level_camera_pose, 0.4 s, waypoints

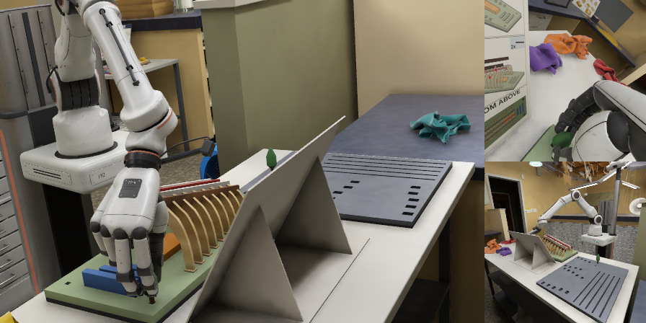R -212 506 952, -1 100 0, -25 -1 -97, 19, tips 21 45 176, 34 85 178, 8 85 178, -14 61 79, -31 60 72. Base. Camera 575, -3 31 95, 100 10 0
R447626488499600500475499403019t500500500i500500500m500500500r500500500l500500500 B500500500

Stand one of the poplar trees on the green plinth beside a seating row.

R447627488499600500475499403021t500499500i500501500m500501500l501500500
